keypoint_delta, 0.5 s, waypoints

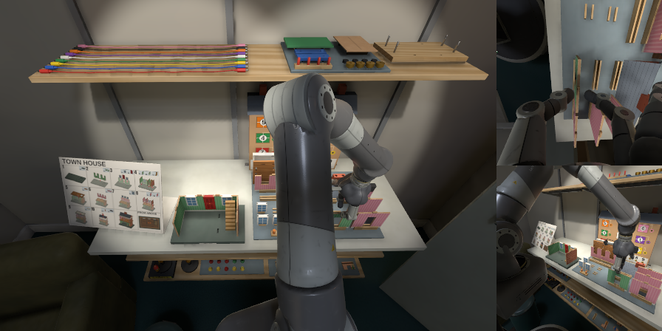R 359 736 519, 0 100 8, -1 -8 100, 17, tips 0 -21 176, 30 125 157, 0 19 178, -30 125 157. Base. Camera 890, 0 70 72, 100 0 0

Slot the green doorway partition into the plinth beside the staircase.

R501534499499500508500500499t500500500i500500500m500500500r500500501 B500500500
